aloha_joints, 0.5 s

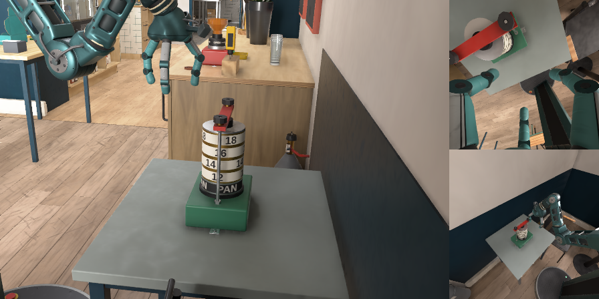R joints 30 30 114 31 -112 152, 479 -170 348, 0 0 -100, -95 -31 0, 98, tips 0 -58 152, 50 29 152, -50 29 152. Torso joints 787. Base. Camera 452 -1144 561, 15 92 -36, 99 -15 4
[0.524, 0.532, 1.993, 0.544, -1.957, 2.655, 0.66, 0.000, -0.058, 0.152, 0.050, 0.029, 0.152, -0.050, 0.029, 0.152, 0.787, 0.000, 0.000, 0.000]

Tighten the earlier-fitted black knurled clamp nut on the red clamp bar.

done
